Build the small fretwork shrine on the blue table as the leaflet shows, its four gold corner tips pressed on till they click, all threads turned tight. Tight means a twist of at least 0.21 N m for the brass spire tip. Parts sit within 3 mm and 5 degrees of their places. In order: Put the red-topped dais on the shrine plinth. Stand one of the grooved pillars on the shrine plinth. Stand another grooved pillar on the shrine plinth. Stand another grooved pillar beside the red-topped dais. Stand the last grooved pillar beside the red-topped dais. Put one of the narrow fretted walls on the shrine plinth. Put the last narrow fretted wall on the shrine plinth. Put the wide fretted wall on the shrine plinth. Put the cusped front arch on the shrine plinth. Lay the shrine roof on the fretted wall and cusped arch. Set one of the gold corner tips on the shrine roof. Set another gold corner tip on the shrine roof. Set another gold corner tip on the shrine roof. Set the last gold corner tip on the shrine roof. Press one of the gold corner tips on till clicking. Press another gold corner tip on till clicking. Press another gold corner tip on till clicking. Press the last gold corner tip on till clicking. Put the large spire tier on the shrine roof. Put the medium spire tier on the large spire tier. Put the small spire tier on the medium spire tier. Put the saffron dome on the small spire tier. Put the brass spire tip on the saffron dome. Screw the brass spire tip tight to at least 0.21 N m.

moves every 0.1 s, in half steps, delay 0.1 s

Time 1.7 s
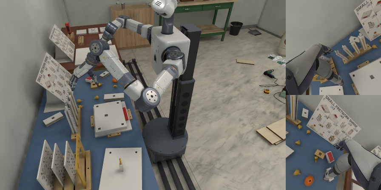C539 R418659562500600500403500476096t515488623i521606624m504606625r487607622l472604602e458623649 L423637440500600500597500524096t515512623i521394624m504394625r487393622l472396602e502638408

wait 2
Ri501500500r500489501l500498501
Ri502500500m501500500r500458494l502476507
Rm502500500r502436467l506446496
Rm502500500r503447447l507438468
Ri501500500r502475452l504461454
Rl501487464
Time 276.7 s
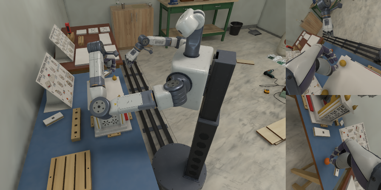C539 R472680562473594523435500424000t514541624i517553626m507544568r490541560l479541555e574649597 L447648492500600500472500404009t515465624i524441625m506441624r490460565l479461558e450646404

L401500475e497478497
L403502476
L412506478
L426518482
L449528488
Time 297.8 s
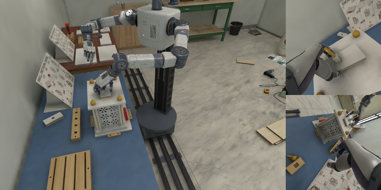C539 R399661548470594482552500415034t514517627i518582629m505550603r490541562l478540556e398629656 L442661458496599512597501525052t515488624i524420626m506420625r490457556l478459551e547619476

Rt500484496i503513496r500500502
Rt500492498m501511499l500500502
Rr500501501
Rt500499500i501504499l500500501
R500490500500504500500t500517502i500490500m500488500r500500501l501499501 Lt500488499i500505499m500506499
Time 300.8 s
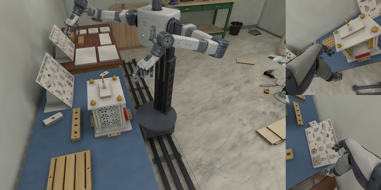C539 R372622577485598510445500416070t515504625i523590626m506590625r490540566l479539559e399613666 L502637453498600502589501546075t515498624i524408626m506408625r490460566l478461559e602608483

L596528492499494498500
L576522494
L547514497499496498500
L520506498
hold
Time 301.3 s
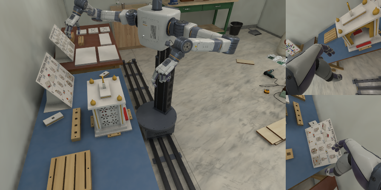C539 R372622577485598510445500416070t515504625i523590626m506590625r490540566l479539559e399613666 L524643452499600500587501550075t515498624i524408626m506408625r490460566l478461559e620609495

hold
hold
L497500499
R500500500 B503504502
B508510506
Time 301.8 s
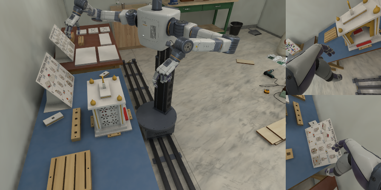C539 R372622577485598510445500416070t515504625i523590626m506590625r490540566l479539559e399613666 L524643452500600500586500550075t515498624i524408626m506408625r490460566l478461559e620609495

R499500496 B514518510
B519526513
B524533517
B529539520
B534543523
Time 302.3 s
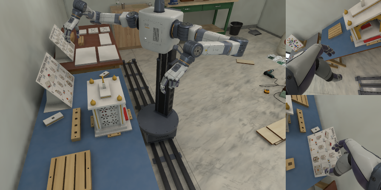C539 R378622554484598509450500414071t515504625i523590626m506590625r490540566l479539559e400613647 L535643436500600500584500555075t515498624i524408626m506408625r490460566l478461559e628609486

B539547525
B541549527
B544551529
B547551530
B548550529
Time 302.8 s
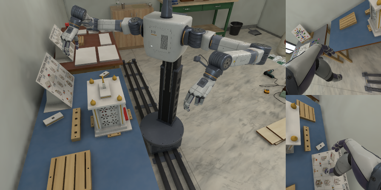C539 R391622505483598507458500409071t515504625i523590626m506590625r490540566l479539559e404613602 L559643404500600500578500563075t515498624i524408626m506408625r490460566l478461559e646609463

B548548528
B547546527
B545542526
B542537524
B538532521
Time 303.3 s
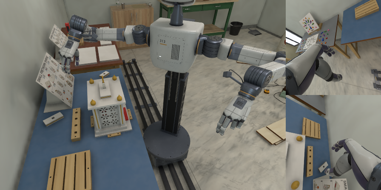C539 R406622455483598506468500405071t515504625i523590626m506590625r490540566l479539559e410613552 L585643371499600500571500570075t515498624i524408626m506408625r490460566l478461559e665609440

B534527518
B528522515
B521517512
B513511508
B506504503
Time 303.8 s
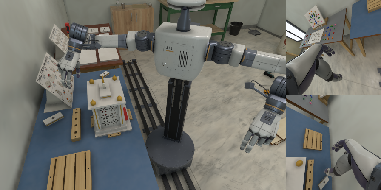C539 R416622427482598505474500404071t515504625i523590626m506590625r490540566l479539559e414613521 L599644354499600500567500574075t515498624i524408626m506408625r490460566l478461559e676609426

hold
hold
hold
hold
hold
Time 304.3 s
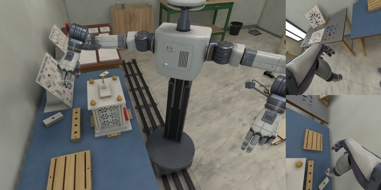C539 R415622427483598504474500403071t515504625i523590626m506590625r490540566l479539559e414613519 L598643354500600500567500575075t515498624i524408626m506408625r490460566l478461559e677609425

hold
hold
hold
hold
hold
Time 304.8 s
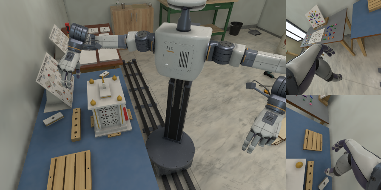C539 R416622426482598505474500403071t515504625i523590626m506590625r490540566l479539559e414613519 L599643354500600500567500575075t515498624i524408626m506408625r490460566l478461559e677609425

hold
Re499490504
Re499478511
Re500476513
Re502476514 Le500498500
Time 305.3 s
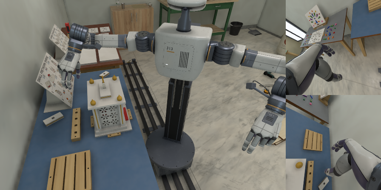C539 R416622426482598505474500403071t515504625i523590626m506590625r490540566l479539559e414612519 L599643354500600500567500575075t515498624i524408626m506408625r490460566l478461559e677609425

Re502478512 Le500502500
Re503480512
Re503480510 Le500500500
hold
Re502482508 Le500504500
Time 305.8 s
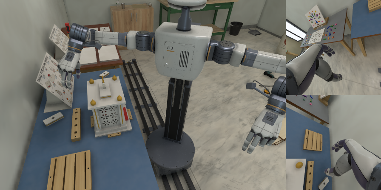C539 R416622426482598505474500403071t515504625i523590626m506590625r490540566l479539559e415606522 L599643354500600500567500575075t515498624i524408626m506408625r490460566l478461559e677609425

Re504480507
Re505480511 Le502500499
Re504480507
hold
Re504482505
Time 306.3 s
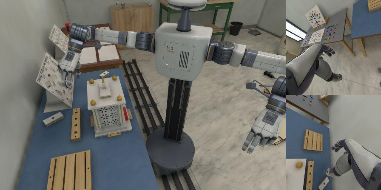C539 R416622426482598505474500403071t515504625i523590626m506590625r490540566l479539559e415601524 L599643354500600500567500575075t515498624i524408626m506408625r490460566l478461559e677609425

hold
Re504480507
Re504480507
Re505478509
Re504482507
